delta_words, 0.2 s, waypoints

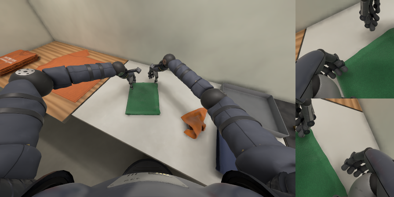R 39 503 584, -8 99 -9, -52 4 85, 52, tips 15 13 124, 21 80 125, 4 81 125, -13 81 122, -28 83 109. L -107 504 529, 11 99 -7, -11 -6 -99, 52, tips 15 -14 124, 21 -80 125, 4 -81 125, -13 -81 122, -27 -83 109. Base. Head 0 52. Camera 567, 0 78 62, 100 0 0

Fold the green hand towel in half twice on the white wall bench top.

R right 2 down 7 away 4 tipnear 1 cw 6 open 1t500500500i500501500m500499500r500499500l500500500 L right 1 down 7 away 30 cw 2 tipright 1 open 1t501501500i500501500m500500500r500500500l500500500 B500500500
